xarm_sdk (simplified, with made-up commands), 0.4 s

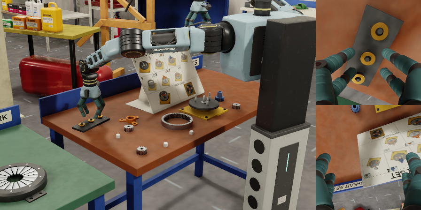R 564 -79 364, 0 0 -100, 0 100 0, 112, tips 19 -66 131, 19 66 131, -19 66 131, -19 -66 131. L 475 549 52, 1 0 -100, -70 -71 0, 40, tips 19 28 131, 19 -28 131, -19 -28 131, -19 28 131. Base. Camera -1037 1114 723, 80 -48 -37, -51 -86 1
right.set_servo_cartesian([564.2, -79.0, 363.8, -179.9, -0.1, 180.0])
right.set_gripper_position(850)
right.move_thumb(18.6, -65.8, 131.2)
right.move_index(18.6, 65.7, 131.2)
right.move_middle(-18.6, 65.7, 131.2)
right.move_ring(-18.6, -65.7, 131.2)
left.set_servo_cartesian([475.4, 548.8, 51.9, -179.8, -0.2, -44.7])
left.set_gripper_position(302)
left.move_thumb(18.6, 27.9, 130.6)
left.move_index(18.6, -28.0, 131.2)
left.move_middle(-18.6, -28.0, 131.2)
left.move_ring(-18.6, 27.8, 131.3)
base.move(0.0, 0.0, 0.0)

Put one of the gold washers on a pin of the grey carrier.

right.set_servo_cartesian([564.5, -79.0, 363.7, -179.9, 0.0, 180.0])
left.set_servo_cartesian([471.4, 555.1, 25.2, -179.8, -0.2, -44.6])
left.set_gripper_position(188)
left.move_thumb(18.6, 19.2, 131.3)
left.move_index(18.6, -19.9, 131.2)
left.move_middle(-18.6, -19.9, 131.2)
left.move_ring(-18.6, 19.7, 131.3)
base.move(-0.2, -0.2, 0.0)
